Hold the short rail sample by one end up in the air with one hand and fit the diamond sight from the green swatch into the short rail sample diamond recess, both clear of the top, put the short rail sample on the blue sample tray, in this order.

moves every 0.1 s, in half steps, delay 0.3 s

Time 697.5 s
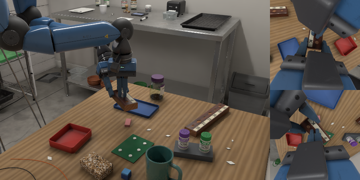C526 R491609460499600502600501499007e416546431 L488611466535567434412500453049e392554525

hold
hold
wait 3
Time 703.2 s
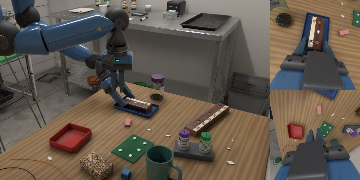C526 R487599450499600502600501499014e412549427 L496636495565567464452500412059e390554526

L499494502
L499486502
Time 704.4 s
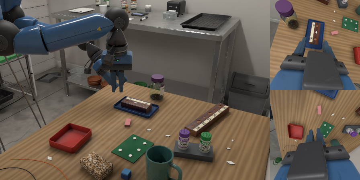C526 R487599450499600502600501499014e412549427 L487616499565567464452500412059e373553527

hold
hold
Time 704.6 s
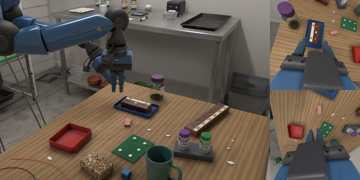C526 R487599450499600502600501499014e412549427 L486614500565567464452500412059e372552527

hold
hold
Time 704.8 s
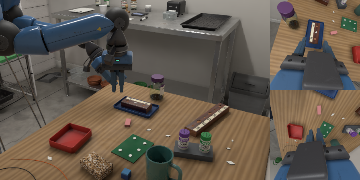C526 R488599450499600502600501499014e412549427 L487614500565567464452500412059e372552527

hold
hold
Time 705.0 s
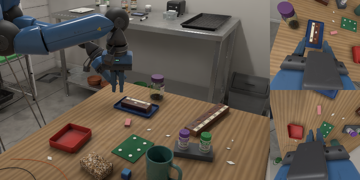C526 R487599450499600502600501499014e412549427 L487614500565567464452500412059e372552527

hold
hold
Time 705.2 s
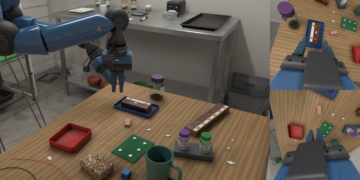C526 R487599450499600502600501499014e412549427 L487614500565567464452500412059e372552527

hold
hold
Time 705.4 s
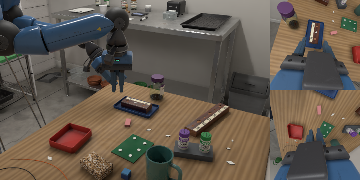C526 R487599450499600502600501499014e412549427 L487614500565567464452500412059e372552527

hold
hold
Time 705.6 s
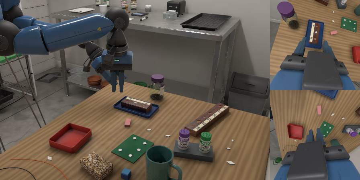C526 R487599450499600502600501499014e412549427 L487614500565567464452500412059e372552527

done
